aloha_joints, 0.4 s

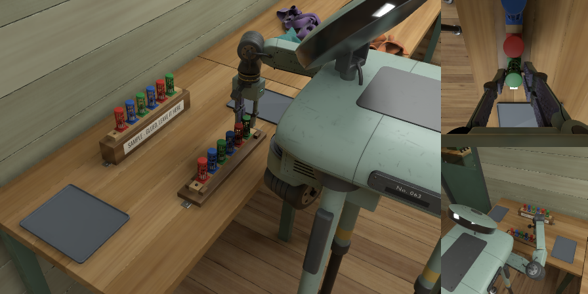R joints 108 104 -68 125 -66 99 -68, 493 -240 96, 0 0 -100, 100 0 0, 32. Torso joints 553. Base. Camera -26 730 882, 41 -65 -63, -84 -54 1
[1.883, 1.823, -1.195, 2.176, -1.147, 1.721, -1.193, 0.27, 0.553, 0.000, 0.000, 0.000]

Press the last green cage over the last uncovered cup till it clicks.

[1.888, 1.846, -1.174, 2.163, -1.120, 1.727, -1.201, 0.32, 0.553, 0.000, 0.000, 0.000]
